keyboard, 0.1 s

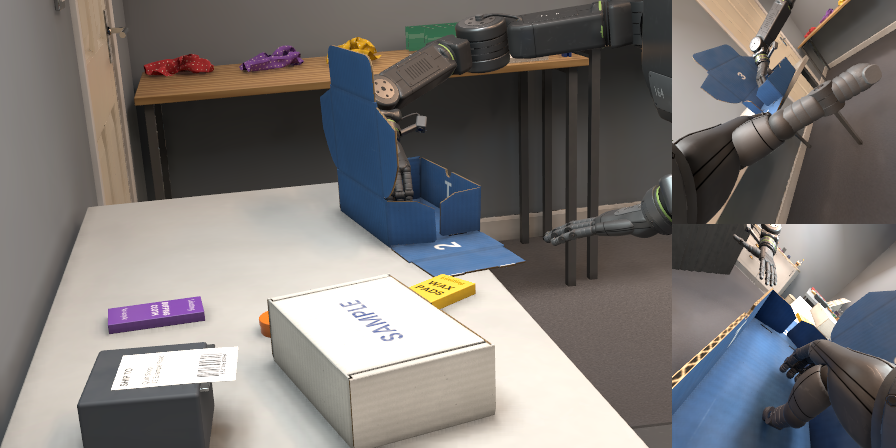R 76 450 1537, 2 99 -15, 14 -15 -98, 48, tips 12 9 104, 17 70 105, 3 70 105, -10 70 102, -23 72 91. L 339 474 1261, -21 96 17, 73 27 -63, 81, tips 103 -1 27, 23 -121 81, 4 -129 86, -15 -122 82, -34 -103 72. Base. Camera 1270, -2 29 96, 100 7 0

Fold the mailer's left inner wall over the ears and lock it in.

L> a2 f12 q1
